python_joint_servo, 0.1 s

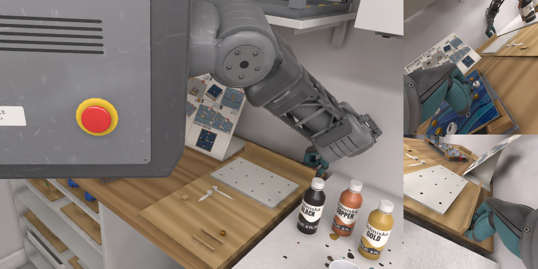R joints 18 50 2 40 87 -77 -87, 434 -627 921, -7 9 -99, 76 65 0, 2, tips 15 34 124, 16 58 125, 6 44 69, -10 40 61. L joints 67 33 -109 89 74 -4 -6, 504 -12 956, 14 -29 -95, -38 87 -32, 0, tips 21 -44 80, 18 -46 124, 7 -44 74, -10 -40 66. Torso joints 621. Base. Camera -470 -133 1522, 89 -12 -45, -11 -99 6
right.servo_j([0.308, 0.867, 0.043, 0.690, 1.511, -1.338, -1.525])
right.gripper.move(0.002)
right.move_thumb(0.015, 0.034, 0.124)
right.move_index(0.016, 0.058, 0.125)
right.move_middle(0.006, 0.044, 0.069)
right.move_ring(-0.010, 0.040, 0.061)
left.servo_j([1.173, 0.577, -1.903, 1.558, 1.285, -0.066, -0.106])
left.gripper.move(0.000)
left.move_thumb(0.021, -0.044, 0.080)
left.move_index(0.018, -0.046, 0.124)
left.move_middle(0.007, -0.044, 0.074)
left.move_ring(-0.010, -0.040, 0.066)
torso.move(0.621)
base.move(0.000, 0.000, 0.000)

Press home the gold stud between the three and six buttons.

right.servo_j([0.268, 0.889, 0.064, 0.762, 1.522, -1.352, -1.476])
right.gripper.move(0.000)
right.move_thumb(0.016, 0.043, 0.122)
right.move_index(0.017, 0.049, 0.123)
right.move_middle(0.006, 0.044, 0.066)
right.move_ring(-0.010, 0.041, 0.058)
left.servo_j([1.173, 0.568, -1.931, 1.541, 1.296, -0.038, -0.112])
left.move_index(0.017, -0.048, 0.124)
left.move_ring(-0.010, -0.040, 0.067)
